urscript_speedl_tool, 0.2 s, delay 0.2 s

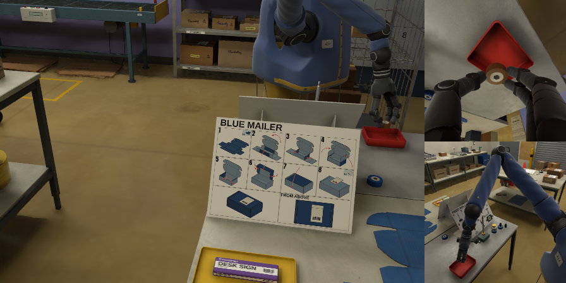R 713 671 1488, 19 96 -23, 85 -5 53, 37, tips 0 -29 176, 15 32 178, -15 30 178. Base. Camera 1529, 1 47 88, 100 -2 0

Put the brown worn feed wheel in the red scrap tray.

speedl(in_tool([0.002, 0.005, 0.011, 0.00, 0.00, 0.00]), a=5)
rq_move(217)
set_thumb([0.000, 0.000, 0.000])
set_index([0.000, 0.000, 0.000])
set_middle([0.000, 0.000, 0.000])
set_base([0.000, 0.000, 0.00])
